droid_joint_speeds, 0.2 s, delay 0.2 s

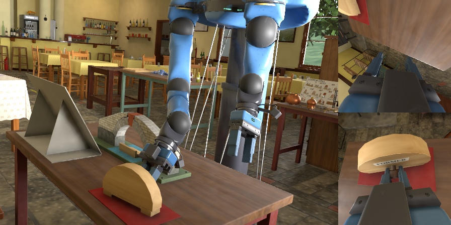R joints -50 42 44 -32 -54 50, 608 261 840, 67 14 -73, 20 -98 0, 24. L joints 33 -12 144 0 -104 -122, 358 395 935, 40 26 -88, -91 4 -41, 64. Torso joints 643. Base. Camera 1118 947 1227, -64 -74 -20, -77 64 8

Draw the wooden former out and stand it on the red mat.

[0.00, 0.01, -0.02, 0.00, 0.01, 0.00, 0.47, 0.00, 0.00, -0.01, 0.00, 0.00, 0.00, 0.31, 0.000, 0.000, 0.000, 0.00]
